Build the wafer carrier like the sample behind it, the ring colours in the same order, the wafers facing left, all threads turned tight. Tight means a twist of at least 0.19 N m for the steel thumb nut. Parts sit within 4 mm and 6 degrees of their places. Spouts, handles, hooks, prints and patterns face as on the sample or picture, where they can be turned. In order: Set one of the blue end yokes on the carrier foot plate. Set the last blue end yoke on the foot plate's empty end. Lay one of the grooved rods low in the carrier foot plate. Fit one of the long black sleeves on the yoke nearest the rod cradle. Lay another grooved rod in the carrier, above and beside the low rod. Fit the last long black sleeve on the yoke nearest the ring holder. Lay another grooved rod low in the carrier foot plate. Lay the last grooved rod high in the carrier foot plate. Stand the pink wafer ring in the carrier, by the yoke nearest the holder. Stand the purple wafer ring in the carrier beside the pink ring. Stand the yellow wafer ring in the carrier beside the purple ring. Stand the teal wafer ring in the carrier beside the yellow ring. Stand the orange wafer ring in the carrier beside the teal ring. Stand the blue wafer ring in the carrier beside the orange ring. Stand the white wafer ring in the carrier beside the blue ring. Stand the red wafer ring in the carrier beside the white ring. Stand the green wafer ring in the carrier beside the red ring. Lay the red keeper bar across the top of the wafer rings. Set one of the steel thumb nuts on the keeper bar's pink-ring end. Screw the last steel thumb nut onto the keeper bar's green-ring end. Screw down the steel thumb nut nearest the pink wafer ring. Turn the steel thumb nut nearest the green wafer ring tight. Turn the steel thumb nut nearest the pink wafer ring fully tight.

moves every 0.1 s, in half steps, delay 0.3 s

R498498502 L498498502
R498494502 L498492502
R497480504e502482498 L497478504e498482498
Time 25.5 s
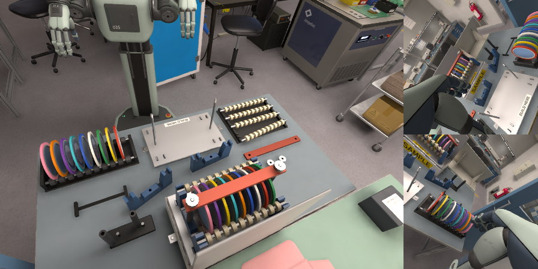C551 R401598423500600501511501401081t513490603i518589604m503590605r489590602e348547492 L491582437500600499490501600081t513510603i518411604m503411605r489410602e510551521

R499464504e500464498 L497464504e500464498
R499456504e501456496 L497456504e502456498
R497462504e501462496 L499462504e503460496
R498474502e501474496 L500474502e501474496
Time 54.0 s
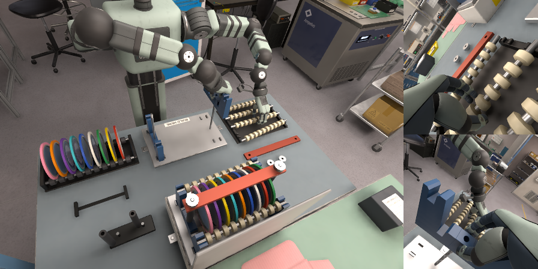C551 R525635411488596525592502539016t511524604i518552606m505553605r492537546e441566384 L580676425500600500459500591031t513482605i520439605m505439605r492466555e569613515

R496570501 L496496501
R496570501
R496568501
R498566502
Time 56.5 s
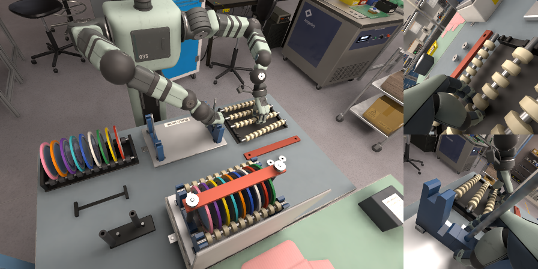C551 R525672411488596525592502539033t512516604i519561606m505562605r492534551e449588381 L580677425500600500459500591015t513473604i520446605m505446605r492466553e569613515

R497436477498506498500r500500502 L488440498r500500498
R491422464498510498500 L479426489t501488496i499506498r500500498
R472420445498516498500 L462420474t501485495i499507498m500507497r500500498
R454426428496520497500 L446422459t501483494i498508497m500508496r500499498
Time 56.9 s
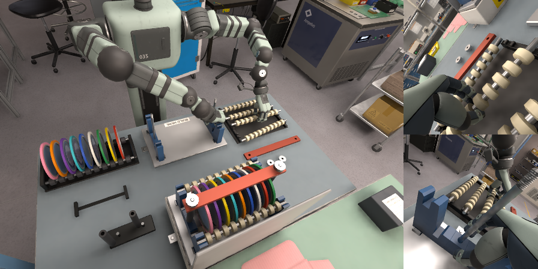C551 R526664408489596525593502537032t512517604i520562606m505562605r492533555e447582381 L580670425500600500459500591015t513474604i520447605m505446605r492466551e569612515

R440438414496522497500 L429428449t502481493i499509497m500509496r500499498
R433448407494524497500 L418434443m499509496
R430462404494524497500 L410444440r500499499
R430474402494524499500e427490485 L406452439
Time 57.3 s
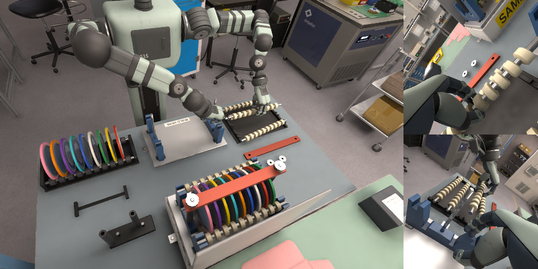C551 R518649393494597524597501524032t512517604i520562606m505562605r492533555e433571378 L569654417501600500459501591014t513474604i520447605m506447605r492465548e574593504

R430486400496524499500 L400462440
R431494396496524499500 L396468441
R429500394494524499500 L393474447
R429500396494524499500 L392478455e425444393
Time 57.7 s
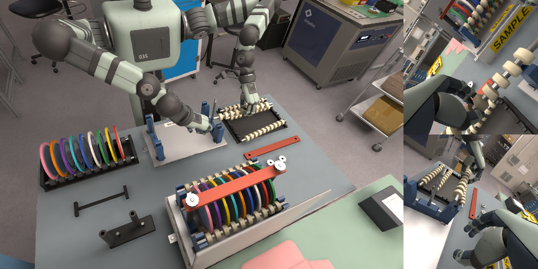C551 R504643372499598521600500506032t512517604i520562606m505562605r492533555e416568374 L550644403500600500460500591014t513473604i520447605m505447605r492464547e570567479

R431500398494524499500 L385484470e416456400
R431500396494524501500 L382490480
R431502396494524501500 L382498488
R429506398494524501500 L388506491
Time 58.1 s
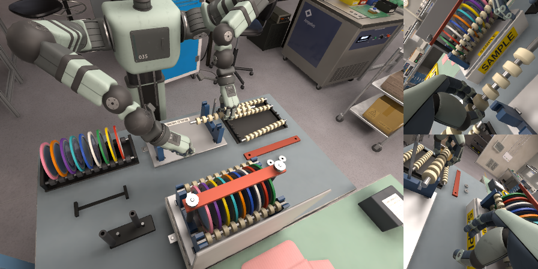C551 R489643346504599516599498486032t512517604i520562606m505562605r492533555e406569373 L524640393500600500460500592014t513473604i520447605m505447605r492464547e554553456

R429508398494524501500 L408526496
R432508402494524501500 L432550498
R439512410494522501500 L464572498
R447516421494520501500 L488584502e476562436
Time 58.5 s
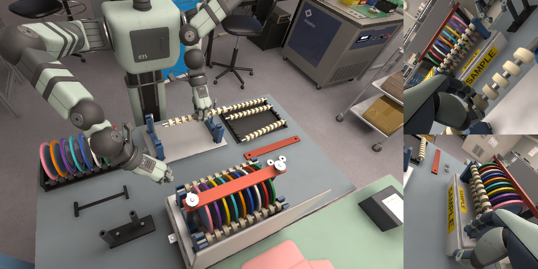C551 R474645323506599512595498468032t512517604i520562606m505562605r492533555e401573372 L502644390500600500460500591014t513473604i520447605m505447605r492464547e532548439

R462518444496514501500 L499576504
R477518466498508502500 L501556504
R490510488498504500500 L501528504
hold
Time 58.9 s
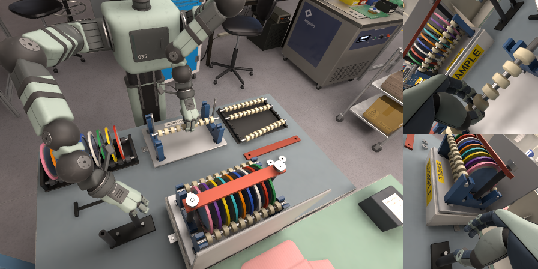C551 R464648308507599508590497457032t512517604i520562606m505562605r492533555e401578370 L498659390500600500460500591014t513473604i520447605m505447605r492464547e524559426

R501498506
hold
hold
hold
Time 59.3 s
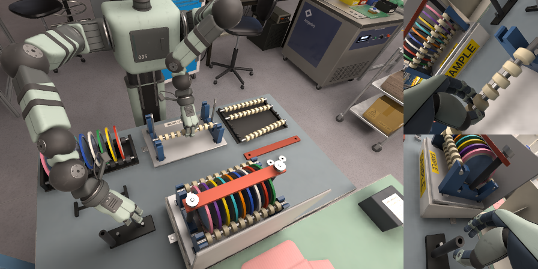C551 R463650306507599507590497456032t512517604i520562606m505562605r492533555e401580369 L498663390500600500460500591014t513473604i520447605m505447605r492464547e523562423

R503498505 L502498502
R505498505 L504498503
hold
hold
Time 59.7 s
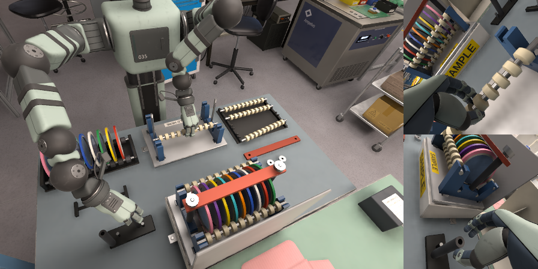C551 R463650306507599507590497456032t512517604i520562606m505562605r492533555e401580369 L499663390500600500460500591014t513473604i520447605m505447605r492464547e523562424

hold
R499508504 L502504502
R499520506 L502508500
R501530504 L503514496
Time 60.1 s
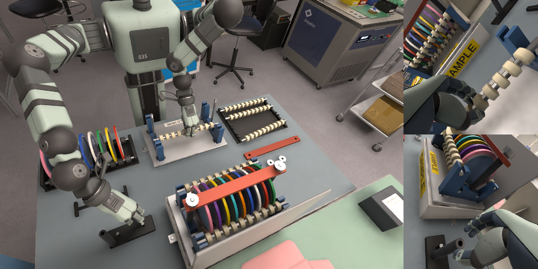C551 R464650306507599507590497456032t512517604i520562606m505562605r492533555e401580369 L499663390500600500460500591014t513473604i520447605m505447605r492464547e524562424

R501534504500500502500 L505518497498498500500
R501532504 L504520499
R499524504 L502520500500498500500
R499512504 L500522502
